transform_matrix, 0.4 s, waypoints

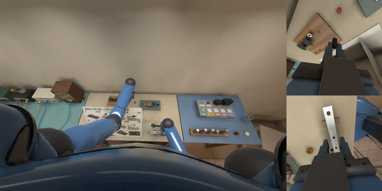R 298 -134 46, 0 0 -100, -100 -10 0, 35. L 525 182 115, -14 18 -97, -79 -62 0, 15. Base. Camera 98 6 941, 51 5 -86, 9 -100 0
right matrix: 0.095 -0.995 -0.002 0.298 -0.995 -0.095 0.001 -0.134 -0.002 0.002 -1.000 0.046; gripper: 0.035
left matrix: 0.602 -0.786 -0.144 0.525 -0.764 -0.619 0.184 0.182 -0.234 0.000 -0.972 0.115; gripper: 0.015
base: 0.000 0.000 0.000

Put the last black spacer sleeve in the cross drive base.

right matrix: 0.097 -0.995 -0.001 0.298 -0.995 -0.097 0.001 -0.134 -0.001 0.001 -1.000 0.046
left matrix: 0.230 -0.971 -0.057 0.541 -0.933 -0.237 0.272 0.080 -0.277 -0.009 -0.961 0.124; gripper: 0.000
